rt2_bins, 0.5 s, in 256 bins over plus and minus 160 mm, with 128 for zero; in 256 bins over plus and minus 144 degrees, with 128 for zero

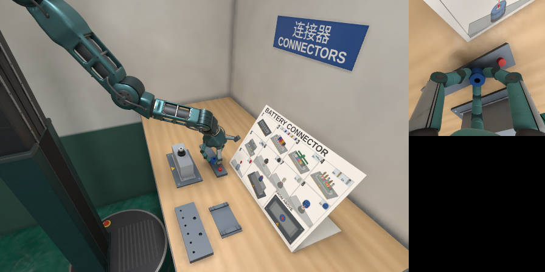R 531 -100 833, 0 0 -100, -86 -51 0, 27, tips 0 -21 152, 19 11 152, -19 11 152. Base. Camera 268 -743 1432, 27 78 -56, 94 -34 -2

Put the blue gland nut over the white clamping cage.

0 128 128 191 128 128 128 234 128 128 128 128 128 128 128 128 128 128 128 128
